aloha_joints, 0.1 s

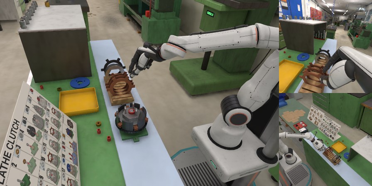R joints 28 -22 127 -59 45 91, 470 -315 1007, 49 -15 -86, -6 -99 13, 2, tips 21 49 177, 22 84 178, 9 62 106, -14 57 94, -30 56 84. Torso joints 338. Base. Camera 710 506 1498, -27 -77 -59, -95 30 4
[0.491, -0.384, 2.213, -1.034, 0.784, 1.583, 0.02, 0.021, 0.049, 0.177, 0.022, 0.084, 0.178, 0.009, 0.062, 0.106, -0.014, 0.057, 0.094, -0.030, 0.056, 0.084, 0.338, 0.000, 0.000, 0.000]

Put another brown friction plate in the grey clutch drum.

[0.485, -0.372, 2.224, -1.067, 0.770, 1.632, 0.02, 0.021, 0.050, 0.177, 0.022, 0.084, 0.179, 0.009, 0.062, 0.105, -0.014, 0.057, 0.094, -0.030, 0.056, 0.084, 0.338, 0.000, 0.000, 0.000]
